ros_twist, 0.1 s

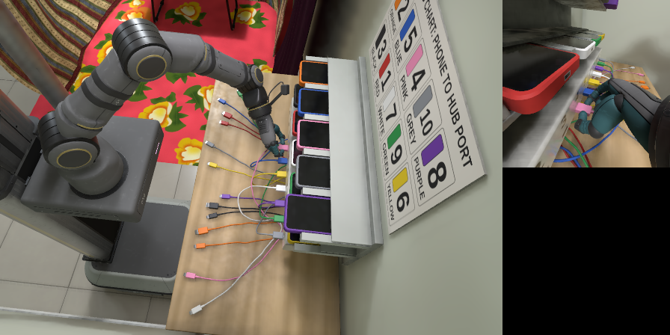R 536 142 72, 61 -5 -79, -8 -100 1, 6, tips 14 26 90, 15 51 92, 5 37 53. Base. Camera 459 -325 832, -1 46 -89, 99 10 4

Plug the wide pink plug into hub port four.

twist: {linear: {x: 0.002, y: 0.000, z: 0.004}, angular: {x: 0.00, y: 0.00, z: 0.00}}
gripper: {position: 0.007}
thumb: {thumb_x: 0.000, thumb_y: 0.000, thumb_z: 0.000}
index: {index_x: 0.000, index_y: 0.015, index_z: 0.000}
middle: {middle_x: 0.000, middle_y: 0.000, middle_z: 0.000}
cmd_vel: {linear: {x: 0.000, y: 0.000}, angular: {z: 0.00}}
